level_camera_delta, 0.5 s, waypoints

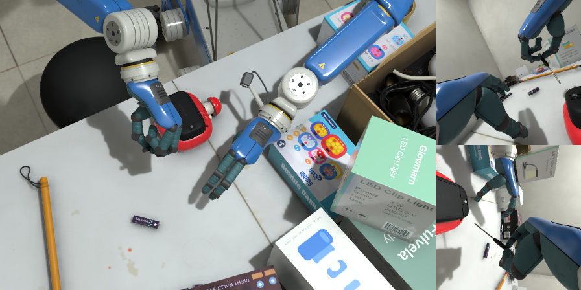R -57 1179 557, -29 78 -55, 78 -13 -61, 0, tips 17 35 106, 19 53 108, 7 44 67. L 69 1239 541, -54 76 -37, 28 57 77, 85, tips 15 3 124, 21 -97 125, 4 -97 125. Base. Camera 1289, 5 90 44, 100 -6 0

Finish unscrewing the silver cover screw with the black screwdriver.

R541469543460484527500t500502499i500497498m500500500 L500500500500500500501t500500500m500500500 B500500500
